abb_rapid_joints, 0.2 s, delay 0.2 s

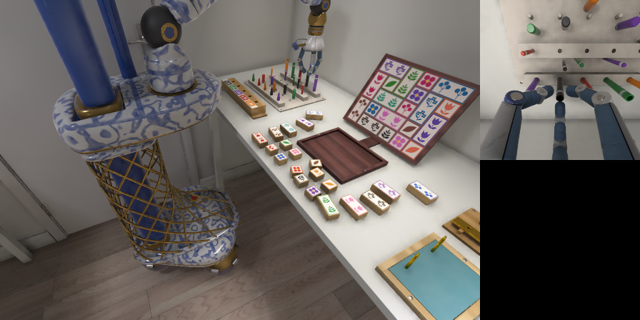R joints -12 59 -15 64 15 59 -64, 657 46 895, 0 0 -100, 49 87 0, 24, tips 0 -20 146, 17 10 146, -17 10 147. Torso joints 577. Base. Camera -65 -799 1312, 31 69 -65, 91 -42 -2
MoveAbsJ [-12.1,58.7,-14.9,64.1,15.0,58.8,-64.3], vmax, fine, tool0;
g_MoveTo 23.6;
Set_thumb [0.0,-20.0,146.1];
Set_index [16.8,10.0,146.5];
Set_middle [-17.1,10.1,146.6];
Set_torso [577.3];
Set_base [0.0,0.0,0.0];

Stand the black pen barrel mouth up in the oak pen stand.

MoveAbsJ [-12.0,59.0,-14.8,64.2,15.0,58.3,-64.4], vmax, fine, tool0;
g_MoveTo 22.8;
Set_thumb [0.0,-18.0,146.1];
Set_index [15.0,8.7,146.5];
Set_middle [-15.3,8.7,146.7];
Set_base [0.1,0.0,0.0];
